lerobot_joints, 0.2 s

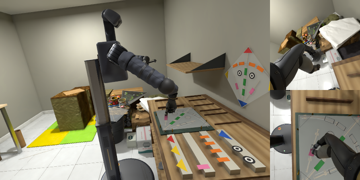R joints 50 25 -85 82 66 -71 14, 401 -90 908, -55 -32 -77, 51 61 -61, 0, tips 15 42 124, 17 53 126, 6 45 63, -10 43 56, -22 42 51. L joints 70 77 -84 122 53 -108 134, 400 440 1144, 0 0 -100, 0 -100 0, 33, tips 15 -23 125, 24 -71 126, 6 -71 125, -10 -40 66, -21 -39 59. Torso joints 920. Base. Camera 19 -1043 1427, 15 95 -27, 98 -18 -11
{"right_j1.pos": 49.7, "right_j2.pos": 25.5, "right_j3.pos": -85.4, "right_j4.pos": 81.7, "right_j5.pos": 65.5, "right_j6.pos": -71.0, "right_j7.pos": 14.4, "right_grip.pos": 0, "right_thumb_x.pos": 15.4, "right_thumb_y.pos": 41.8, "right_thumb_z.pos": 124.4, "right_index_x.pos": 17.3, "right_index_y.pos": 52.5, "right_index_z.pos": 125.7, "right_middle_x.pos": 6.5, "right_middle_y.pos": 45.1, "right_middle_z.pos": 62.6, "right_ring_x.pos": -10.0, "right_ring_y.pos": 43.4, "right_ring_z.pos": 55.6, "right_little_x.pos": -21.9, "right_little_y.pos": 41.7, "right_little_z.pos": 50.9, "left_j1.pos": 69.6, "left_j2.pos": 76.9, "left_j3.pos": -83.6, "left_j4.pos": 122.5, "left_j5.pos": 52.8, "left_j6.pos": -107.9, "left_j7.pos": 134.2, "left_grip.pos": 34, "left_thumb_x.pos": 14.5, "left_thumb_y.pos": -23.0, "left_thumb_z.pos": 124.6, "left_index_x.pos": 23.8, "left_index_y.pos": -70.5, "left_index_z.pos": 125.7, "left_middle_x.pos": 6.5, "left_middle_y.pos": -70.6, "left_middle_z.pos": 125.3, "left_ring_x.pos": -9.7, "left_ring_y.pos": -40.1, "left_ring_z.pos": 66.4, "left_little_x.pos": -21.0, "left_little_y.pos": -39.4, "left_little_z.pos": 59.2, "t1.pos": 920.4, "forward.pos": 0.0, "left.pos": 0.0, "turn_left.pos": 0.0}

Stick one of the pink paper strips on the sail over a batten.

{"right_j1.pos": 49.4, "right_j2.pos": 25.6, "right_j3.pos": -85.3, "right_j4.pos": 81.8, "right_j5.pos": 65.2, "right_j6.pos": -70.0, "right_j7.pos": 13.7, "right_grip.pos": 0, "right_thumb_x.pos": 16.1, "right_thumb_y.pos": 50.7, "right_thumb_z.pos": 121.8, "right_index_x.pos": 18.6, "right_index_y.pos": 43.5, "right_index_z.pos": 122.8, "right_middle_x.pos": 6.5, "right_middle_y.pos": 44.8, "right_middle_z.pos": 63.1, "right_ring_x.pos": -10.2, "right_ring_y.pos": 43.7, "right_ring_z.pos": 55.4, "right_little_x.pos": -21.5, "right_little_y.pos": 41.7, "right_little_z.pos": 50.9, "left_j1.pos": 69.6, "left_j2.pos": 76.9, "left_j3.pos": -83.6, "left_j4.pos": 122.4, "left_j5.pos": 52.8, "left_j6.pos": -107.8, "left_j7.pos": 134.2, "left_grip.pos": 34, "left_thumb_x.pos": 14.7, "left_thumb_y.pos": -23.1, "left_thumb_z.pos": 124.6, "left_index_x.pos": 23.9, "left_index_y.pos": -70.5, "left_index_z.pos": 125.7, "left_middle_x.pos": 6.5, "left_middle_y.pos": -70.2, "left_middle_z.pos": 125.4, "left_ring_x.pos": -9.8, "left_ring_y.pos": -40.0, "left_ring_z.pos": 66.1, "left_little_x.pos": -20.8, "left_little_y.pos": -39.3, "left_little_z.pos": 59.2, "t1.pos": 920.4, "forward.pos": 0.0, "left.pos": 0.0, "turn_left.pos": 0.0}
